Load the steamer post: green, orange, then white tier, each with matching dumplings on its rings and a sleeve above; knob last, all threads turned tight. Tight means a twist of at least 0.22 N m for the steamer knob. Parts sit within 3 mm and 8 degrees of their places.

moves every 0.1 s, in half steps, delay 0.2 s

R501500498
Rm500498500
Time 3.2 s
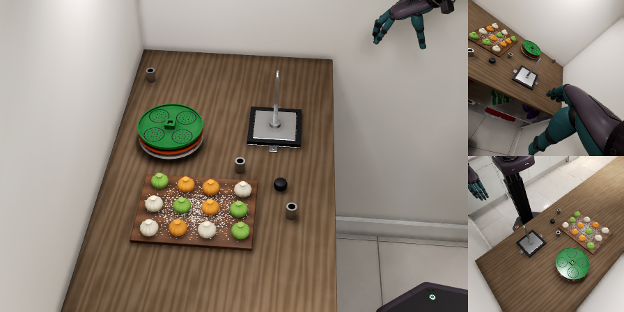C545 R608751611500600500403500524096t515488623i521606624m504606625r487607622l472604602e655643543

Ri498500500m500481499r500489501l500498501
Ri496500500m500456485r500458494l502476507
Ri495500500m502445462r502437467l506446496
Rm502460457r503450448l507440468
Ri498500500m502483470l505462455
Rl501489465
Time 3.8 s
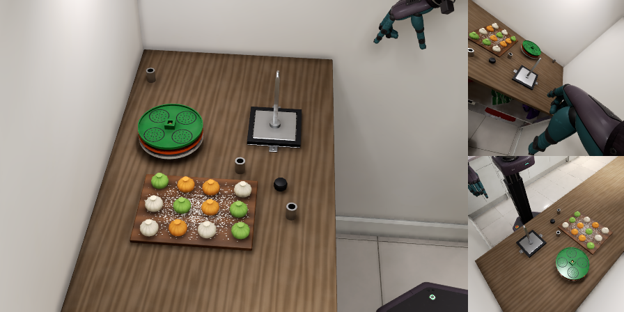C545 R608751611500600500403500524075t515488623i517605624m505552599r489549602l476561605e655643543

Rm500499494l500500486
Rm500500495r500501495l500501494
R502504501
R502518501e499518502
R501536498e500536500
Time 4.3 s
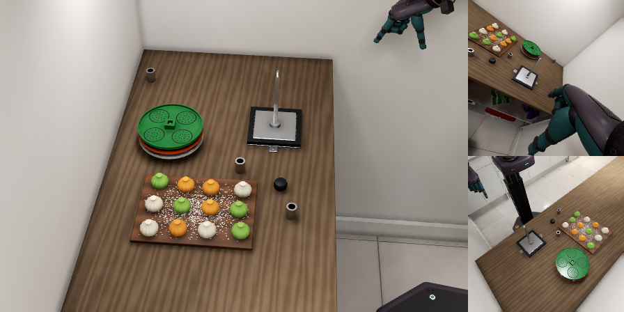C545 R608751611500600500403500524072t515488623i515605624m506543575r490540568l478538561e655643543

R501546498e501550498
R501542498e500548496
R501528498e500532496
hold
hold
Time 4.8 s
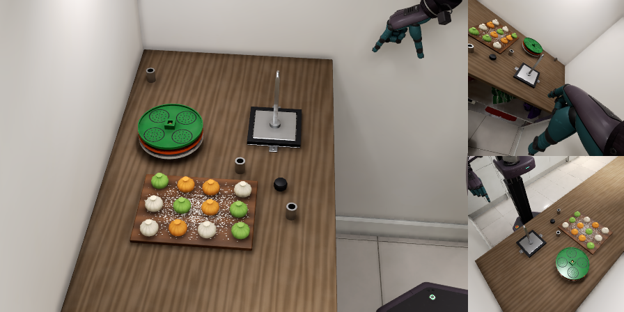C545 R608760611500600500403500524072t515488623i515606624m506543574r490540566l479539560e655650543

hold
hold
R491502492
R476506481
R450512463
R429516447
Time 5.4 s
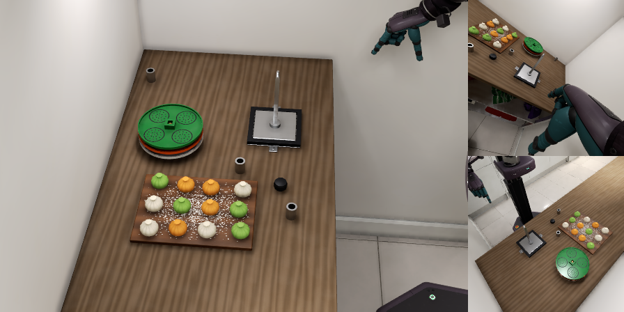C545 R607761610500600500403500524072t515488623i515606624m506543574r490540566l479539560e655652543

R411520434
R404522427
R401522423
R401522423
R401522423
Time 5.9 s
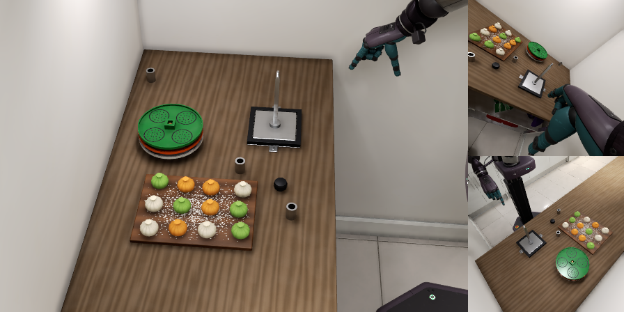C545 R590765597501600500403501524072t515488623i515606624m506543574r490540566l479539560e652652541

R400524425
R399524424
R399522424e450514509
R400522425
R401522423
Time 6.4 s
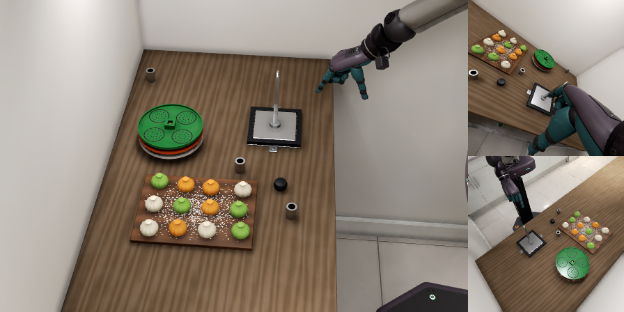C545 R567770580501600500403501524072t515488623i515606624m506543574r490540566l479539560e644654542

R400522425
R400522422
R401522423
R401522423
R401522423
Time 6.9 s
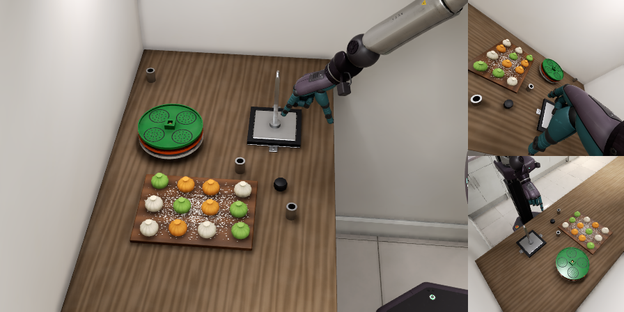C545 R544776564501600500403501524072t515488623i515606624m506543574r490540566l479539560e628658538

R401522423
R405520426e428546423
R412518432e438548429
R432514449e453542439
R455510466e466534449
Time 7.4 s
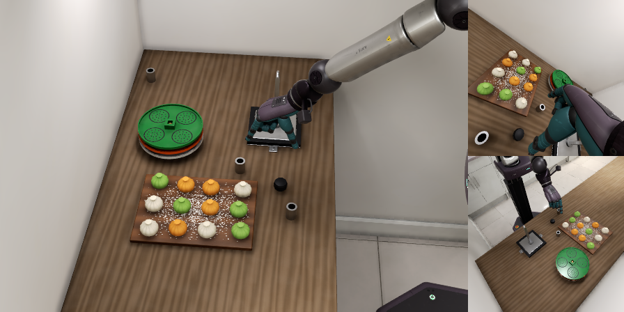C545 R522781547501600500403501524072t515488623i515606624m506543574r490540566l479539560e609666521

R478504482e481518470
Re491508488
hold
hold
hold
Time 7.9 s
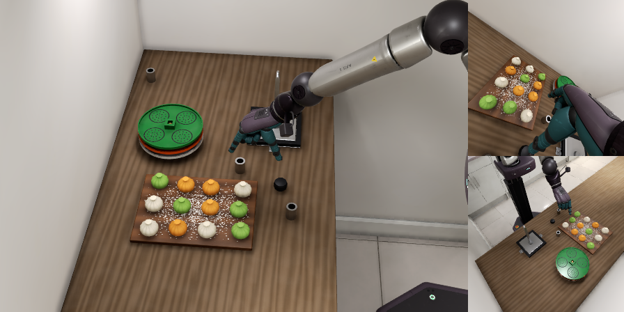C545 R514783541501600500403501524072t515488623i515606624m506543574r490540566l479539560e602673511

hold
R503496502
R505496503
hold
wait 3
B503495500
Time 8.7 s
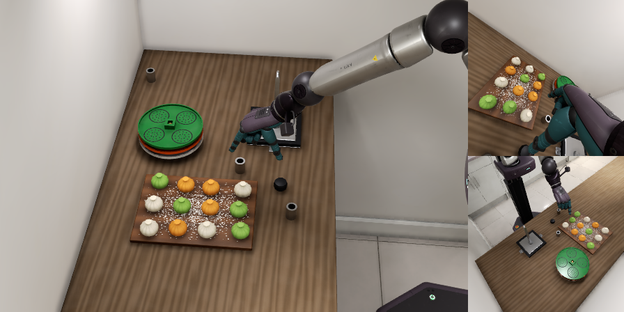C545 R514783541500600500403500524072t515488623i515606624m506543574r490540566l479539560e602672511

B509487500
B516477500
B523468500
R501500505 B528460500
B532454500
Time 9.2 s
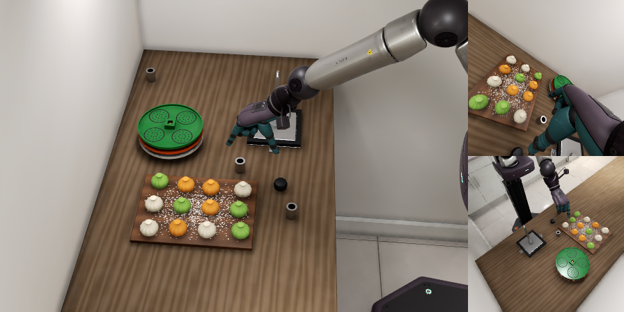C545 R511783548500600500403500524072t515488623i515606624m506543574r490540566l479539560e600672517

B535449499
B537447499
B537446500
B537447500
B535449500
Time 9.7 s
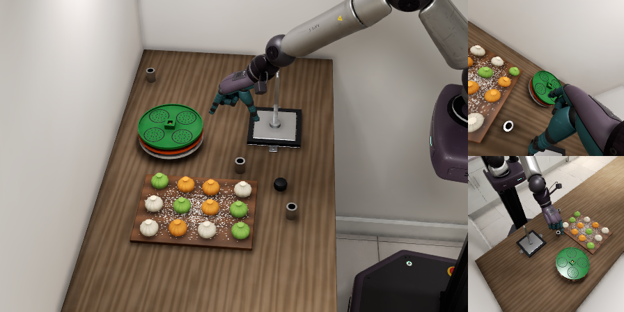C545 R499783579501600500403501524072t515488623i515606624m506543574r490540566l479539560e589672546

B532453500
B529459500
B524466499
B518474499
B512482500
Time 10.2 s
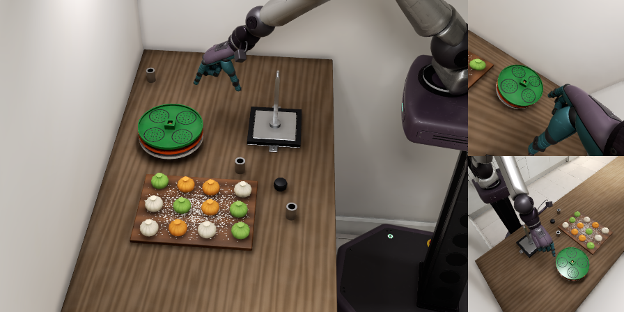C545 R488783609500600500403500524072t515488623i515606624m506543574r490540566l479539560e578672576

hold
hold
hold
hold
hold
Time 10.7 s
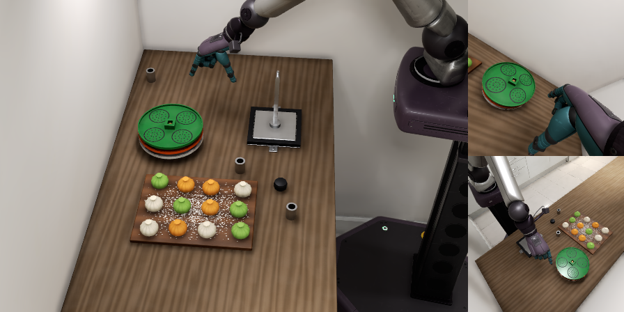C545 R486783615500600500403500524072t515488623i515606624m506543574r490540566l479539560e574672586

hold
hold
hold
R496500495496498502500t500503501i500497501
R486504489492498502500t500512501i500489501
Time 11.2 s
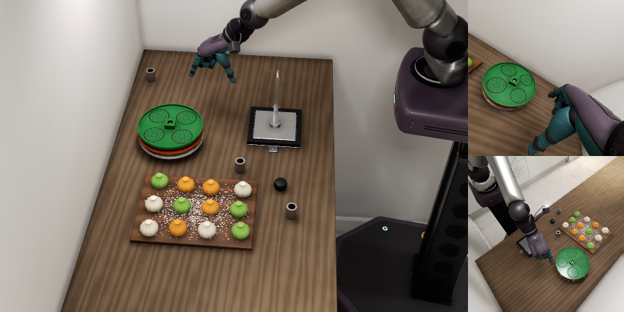C545 R486783615501600500403500524072t515488623i515606624m506543574r490540566l479539560e574672586

R468510480484496504500i500489501
R452516468474494505500t500512500i500487500
R433516459467490508500t500511500i500487500
R424516456462490509500t500513500i500487500
R420522454460490508500t500506500i500495500e453560577
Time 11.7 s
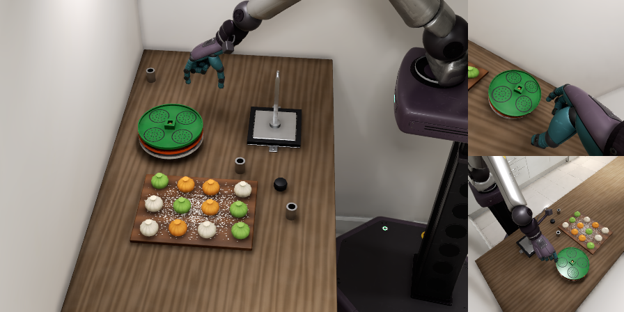C545 R479785610499599489402501521049t515502624i515590625m506543574r490540566l479539560e571675591

R423532453460490508500t501519498i501483498m500500498r500500498l500501498e450574575
R430542457461490507500t500504500i500497500m501500500r500500499l500501500
R439546462463490508500t500499500i500499500m500500501
R456540473471492506500t499496501i499506501m500500501r500500501
R474530482481496505500
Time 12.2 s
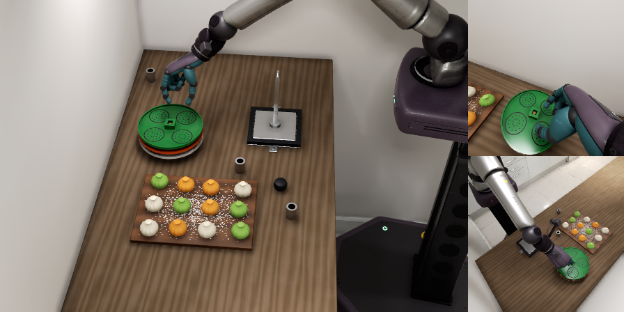C545 R462792599496592460401501513025t516518624i516574625m506543574r490540565l478539559e561688606

R487514490
hold
hold
hold
hold
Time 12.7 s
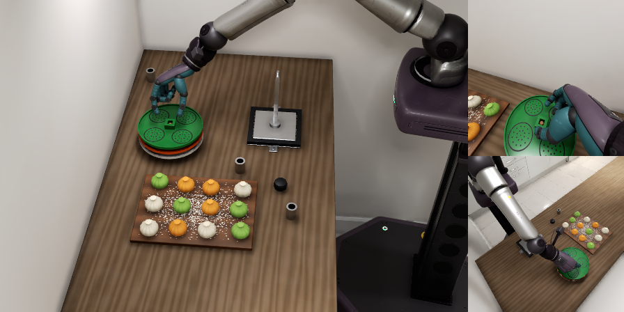C545 R456797595495587450400500510030t515516625i515578625m506543574r490540566l478540560e556699612

R504508500t500507500i500495500
R504518500
R504534500t500506500i500495500
R504542500t500505500i500495500
R504542500t500505500i500495500
R503532502t500505500i500495500
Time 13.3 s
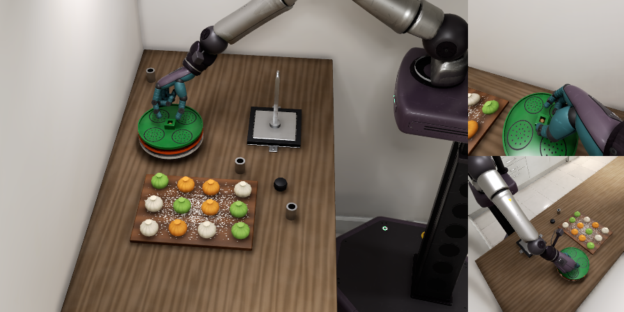C545 R456801595495587450400500510021t515523625i515573626m506543574r490540566l478540560e555701612

R502516501500500500500t500505500i500494500
Rt500500499i500494500
Ri500494500
Rt500509498i501493498m500500499r500500499l501500499
Rt501518495i502486495m500500497r500500497l501500497
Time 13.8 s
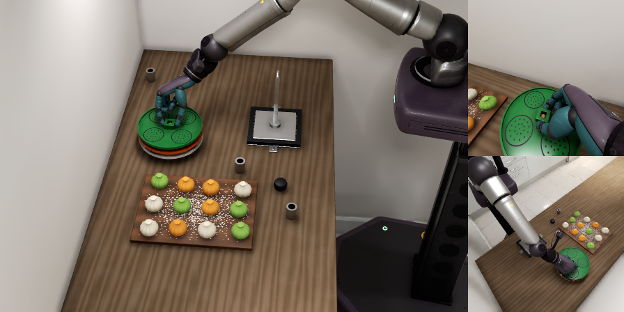C545 R456806595495587450400500510014t516526625i515567626m506543574r490540566l478540560e553705614

Rt502526493i503481493
Rt502523493m500500497r500500497l500500497
R503496502t501520494i503482494m500500497r500500497l500500498
R503486502t501522493i503480493m500500497r500500497l501500498
R502472501t501518494i502483494m500500497r500500497l501501498
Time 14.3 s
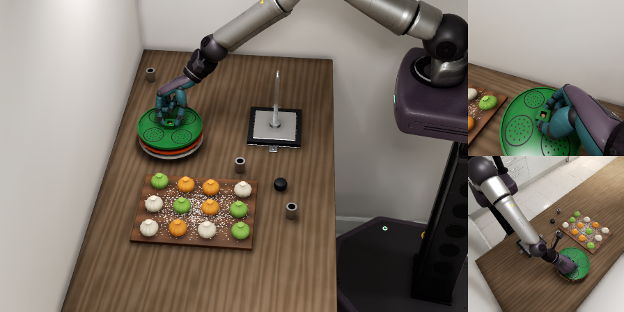C545 R457806595495587450400500510011t516528624i516565625m506544571r490540562l479540556e553705614

R502458501t501516495i501485495m500500497r500500497l500501498e509476496
R509452501t502518494i502483494m500500497l500500498
R527450502t502520494i503480494m500500497r500501498l500500498
R550450502t503521493i504479493m500500497l500501498
R573442503m500501498
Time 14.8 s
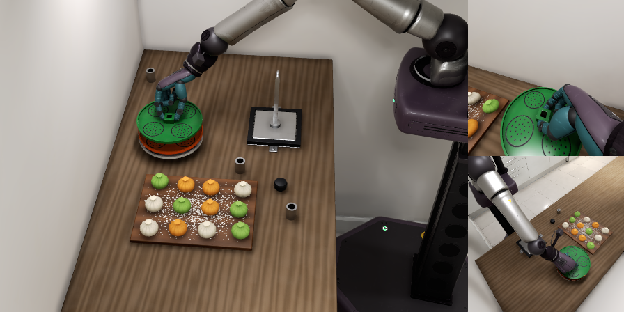C545 R457800595495587450400500510011t515529624i515566625m507544566r491540558l479540553e555701613

R591434504r499501499l500501499
R600426505500498500500e573410523
R601422508
R599420511m500501499r500502499
R598420513
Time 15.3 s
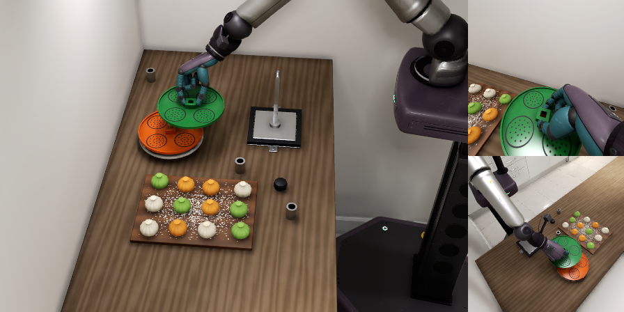C545 R474786595495587450400500510011t515529624i516566625m507545563r490541557l478542551e566684617

R597420517
R599420523
R602430529
R607442532
R612464536e587458492
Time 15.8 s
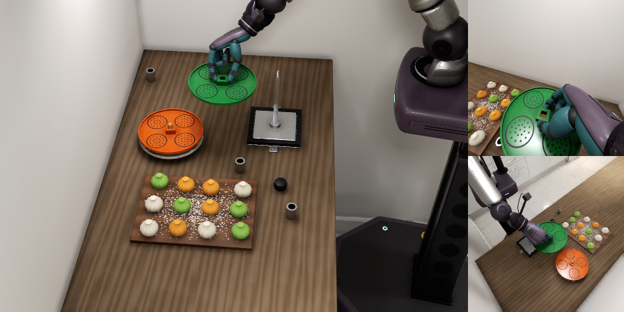C545 R496769599495587451400499510012t515529624i516566625m506546562r490543556l478542551e586665616

R616482536
R616500533498498499500
R605512527t504520494
R580518518
R554516512
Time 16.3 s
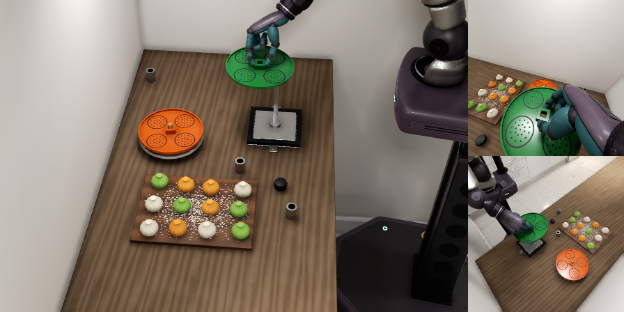C545 R521764606495587450400500509012t515529624i516566625m506546562r490543556l478542551e605656613

R529510506
hold
hold
hold
hold
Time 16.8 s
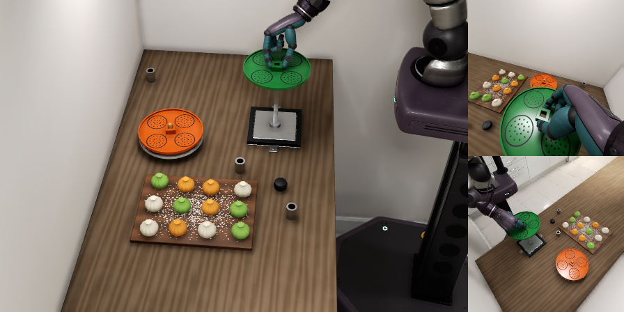C545 R530767608496586450400500509012t516529624i516566625m506546562r490543556l478542551e609654613

hold
hold
R503498499
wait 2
R505498499
R507502500503502499500
R507504500503504499500
R507508500
R504510500
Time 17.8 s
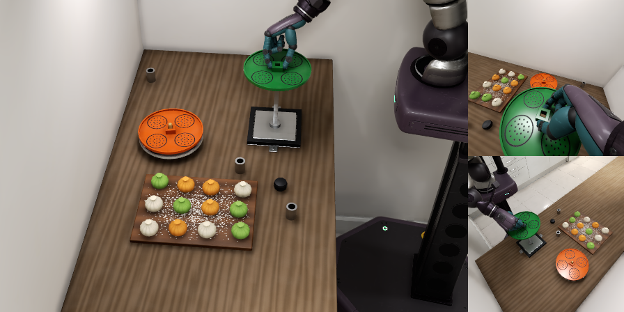C545 R530767608496587451400500509012t516529624i516566625m506546562r490543556l478542551e609654613

R504512500
R504512500
R504512500
R503512499
R502512501
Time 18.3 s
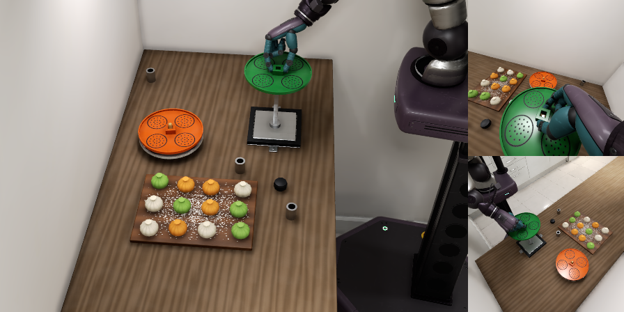C545 R530770608495587451401500510012t516529624i516566625m506546562r490543556l478542551e608655614

R502510501
R503510502
R504508500
hold
R502500501
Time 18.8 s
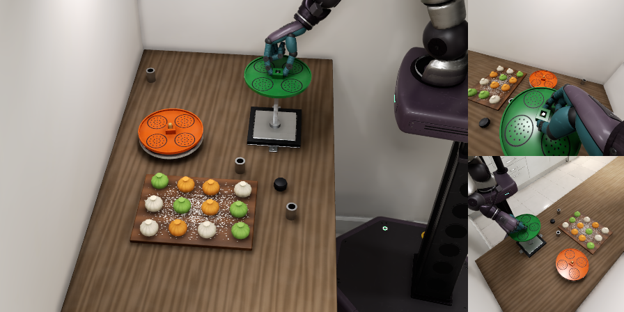C545 R530773608495587451401500510012t516529624i516566625m506546562r490543556l478542551e606656616

hold
hold
R502504501
R503512499
R503528499
R503542499
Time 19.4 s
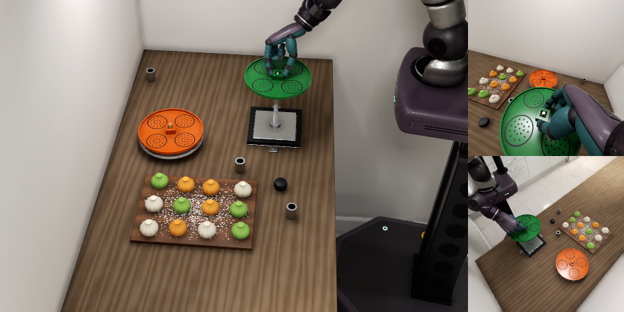C545 R530774608495587451401500510012t516529624i516566625m506546562r490543556l478542551e605656616

R502556501
R502566501
R502570501
R504572500
R504572500
